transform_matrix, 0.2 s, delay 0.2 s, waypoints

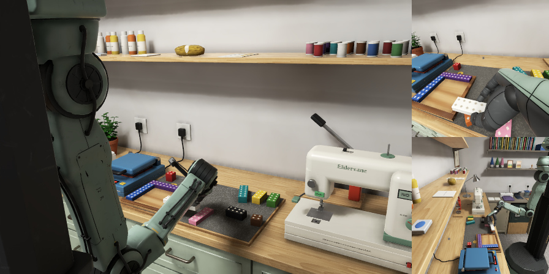R 585 16 75, 10 61 -78, 98 -20 -4, 16, tips 20 31 149, 21 78 150, 8 54 76, -13 51 68. Base. Camera -400 -419 632, 90 31 -29, 31 -95 -4
matrix: 0.183 0.978 0.098 0.585 0.762 -0.204 0.614 0.016 0.621 -0.037 -0.783 0.075; gripper: 0.016; thumb: 0.020 0.031 0.149; index: 0.021 0.078 0.150; middle: 0.008 0.054 0.076; ring: -0.013 0.051 0.068
base: 0.000 0.000 0.000

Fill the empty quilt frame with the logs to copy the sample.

matrix: 0.141 0.981 0.132 0.601 0.764 -0.192 0.617 0.077 0.630 0.014 -0.776 0.074; gripper: 0.000; thumb: 0.021 0.042 0.147; index: 0.023 0.067 0.147; middle: 0.008 0.053 0.076
